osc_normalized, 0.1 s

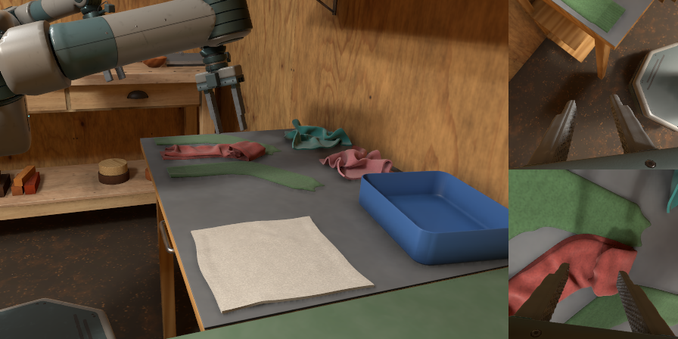R 637 -71 875, 15 -22 -96, 53 -80 27, 69. L 421 336 970, 19 -29 -94, -82 -57 0, 48. Base. Camera 76 -1135 1203, 48 80 -35, 86 -51 3

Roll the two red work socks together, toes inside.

[0.002, -0.019, -0.003, 0.084, 0.054, -0.007, -0.12, 0.000, 0.000, 0.000, 0.000, 0.000, 0.000, 0.25, 0.000, 0.000, 0.000]
